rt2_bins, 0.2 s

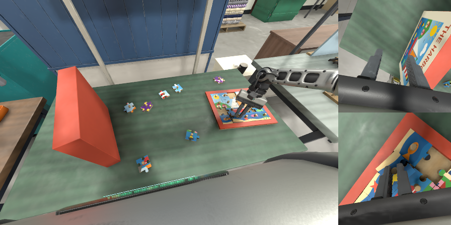R 351 -430 48, -29 29 -91, 70 72 0, 10. L 410 399 347, 0 0 -100, 38 -92 0, 44. Base. Head -11 56. Camera 110 -14 542, 55 -11 -83, -19 -98 0

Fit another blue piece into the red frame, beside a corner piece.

0 128 128 127 128 128 153 255 128 128 128 128 128 128 153 128 128 128 128 128
